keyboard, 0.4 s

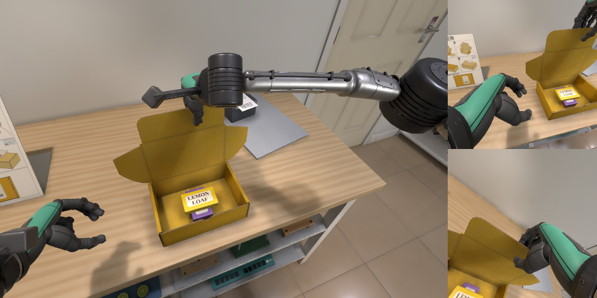R -60 332 435, -9 97 24, -35 -26 90, 30, tips 15 25 124, 21 68 125, 4 71 125, -13 73 122, -28 75 109. L -230 428 202, 48 82 32, 46 8 -89, 36, tips 15 -20 124, 23 -72 125, 6 -72 125, -10 -40 66, -21 -39 59. Base. Camera 614, 2 72 70, 100 -3 0

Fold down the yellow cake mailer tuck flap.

R> z5 thumb 0 0 -1 index -1 1 0 ring 0 -1 0 L> middle 0 0 -1
